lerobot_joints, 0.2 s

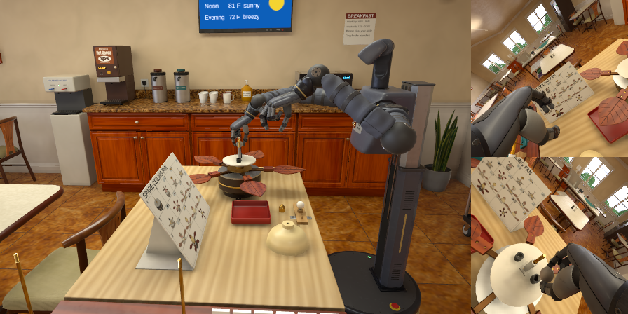R joints 94 22 -93 78 71 -60 42, 666 -38 995, 0 0 -100, 94 35 0, 15, tips 15 26 124, 16 67 126, 6 45 62, -10 43 56, -22 42 51. L joints 90 75 -56 112 75 -83 34, 520 370 1174, 18 0 -98, -98 0 -18, 35, tips 14 -22 125, 24 -72 125, 6 -72 125, -10 -40 66, -21 -39 59. Torso joints 671. Base. Camera 573 1484 1437, 7 -95 -32, -100 -7 -1
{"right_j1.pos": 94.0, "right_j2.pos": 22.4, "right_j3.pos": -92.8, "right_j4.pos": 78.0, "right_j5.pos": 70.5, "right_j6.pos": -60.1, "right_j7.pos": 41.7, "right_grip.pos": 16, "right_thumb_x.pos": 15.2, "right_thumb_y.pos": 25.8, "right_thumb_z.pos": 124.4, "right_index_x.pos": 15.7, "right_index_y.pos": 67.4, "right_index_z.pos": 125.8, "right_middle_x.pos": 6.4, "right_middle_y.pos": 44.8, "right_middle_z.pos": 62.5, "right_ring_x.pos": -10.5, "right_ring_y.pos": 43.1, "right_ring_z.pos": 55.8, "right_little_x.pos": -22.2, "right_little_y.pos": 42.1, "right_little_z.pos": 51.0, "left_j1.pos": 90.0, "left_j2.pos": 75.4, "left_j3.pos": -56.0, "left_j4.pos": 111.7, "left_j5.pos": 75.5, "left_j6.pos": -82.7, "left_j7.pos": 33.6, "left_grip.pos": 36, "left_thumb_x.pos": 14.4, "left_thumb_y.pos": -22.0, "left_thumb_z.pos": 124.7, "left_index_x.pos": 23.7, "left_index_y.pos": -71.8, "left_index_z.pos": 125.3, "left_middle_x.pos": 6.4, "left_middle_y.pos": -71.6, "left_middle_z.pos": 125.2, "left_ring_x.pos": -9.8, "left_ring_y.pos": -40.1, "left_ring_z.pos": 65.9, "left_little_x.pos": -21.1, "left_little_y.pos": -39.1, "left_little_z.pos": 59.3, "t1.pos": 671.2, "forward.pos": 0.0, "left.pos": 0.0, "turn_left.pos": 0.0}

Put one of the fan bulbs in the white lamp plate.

{"right_j1.pos": 94.0, "right_j2.pos": 22.5, "right_j3.pos": -92.8, "right_j4.pos": 78.2, "right_j5.pos": 70.4, "right_j6.pos": -60.1, "right_j7.pos": 41.8, "right_grip.pos": 0, "right_thumb_x.pos": 16.2, "right_thumb_y.pos": 38.5, "right_thumb_z.pos": 121.5, "right_index_x.pos": 17.2, "right_index_y.pos": 54.7, "right_index_z.pos": 122.7, "right_middle_x.pos": 6.5, "right_middle_y.pos": 44.8, "right_middle_z.pos": 62.4, "right_ring_x.pos": -10.2, "right_ring_y.pos": 42.5, "right_ring_z.pos": 56.0, "right_little_x.pos": -21.5, "right_little_y.pos": 41.3, "right_little_z.pos": 51.0, "left_j1.pos": 90.0, "left_j2.pos": 75.3, "left_j3.pos": -56.0, "left_j4.pos": 111.7, "left_j5.pos": 75.4, "left_j6.pos": -82.7, "left_j7.pos": 33.6, "left_grip.pos": 36, "left_thumb_x.pos": 14.6, "left_thumb_y.pos": -22.0, "left_thumb_z.pos": 124.7, "left_index_x.pos": 23.8, "left_index_y.pos": -71.8, "left_index_z.pos": 125.3, "left_middle_x.pos": 6.5, "left_middle_y.pos": -71.6, "left_middle_z.pos": 125.1, "left_ring_x.pos": -9.8, "left_ring_y.pos": -40.7, "left_ring_z.pos": 65.9, "left_little_x.pos": -20.8, "left_little_y.pos": -39.0, "left_little_z.pos": 59.4, "t1.pos": 671.2, "forward.pos": 0.0, "left.pos": 0.0, "turn_left.pos": 0.0}
